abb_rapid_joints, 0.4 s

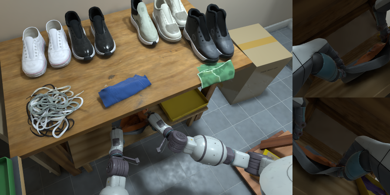R joints 67 16 -51 106 -30 -57 58, 822 82 437, 59 8 -80, 80 10 59, 0, tips 22 46 155, 31 64 155, 6 62 153. L joints 50 44 -20 110 9 -26 35, 825 273 437, 58 -14 -80, -78 19 -59, 0, tips 22 -50 154, 30 -70 155, 6 -66 155. Torso joints 90. Base. Camera 342 345 1495, 50 -25 -83, -43 -90 1
T_ROB_R: MoveAbsJ [67.1,16.0,-50.6,106.2,-30.0,-57.3,57.8], vmax, fine, tool0;
T_ROB_R: g_MoveTo 0.0;
T_ROB_R: Set_thumb [22.2,45.9,154.7];
T_ROB_R: Set_index [30.8,64.0,155.4];
T_ROB_R: Set_middle [5.7,62.1,153.3];
T_ROB_L: MoveAbsJ [50.0,44.3,-20.2,110.5,9.3,-25.9,35.2], vmax, fine, tool0;
T_ROB_L: g_MoveTo 0.0;
T_ROB_L: Set_thumb [21.8,-50.4,153.9];
T_ROB_L: Set_index [30.1,-69.7,154.9];
T_ROB_L: Set_middle [5.7,-66.0,155.2];
Set_torso [90.1];
Set_base [0.0,0.0,0.0];

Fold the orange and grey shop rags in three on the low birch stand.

T_ROB_R: MoveAbsJ [67.9,15.6,-50.4,109.4,-19.3,-66.6,51.1], vmax, fine, tool0;
T_ROB_R: g_MoveTo 0.3;
T_ROB_R: Set_thumb [23.7,69.2,146.7];
T_ROB_R: Set_index [29.1,48.8,149.6];
T_ROB_R: Set_middle [6.3,59.4,151.4];
T_ROB_L: MoveAbsJ [52.2,49.7,-23.9,114.3,17.1,-35.9,34.6], vmax, fine, tool0;
T_ROB_L: Set_thumb [23.5,-69.3,147.2];
T_ROB_L: Set_index [29.5,-57.0,150.9];
T_ROB_L: Set_middle [6.2,-59.9,152.4];
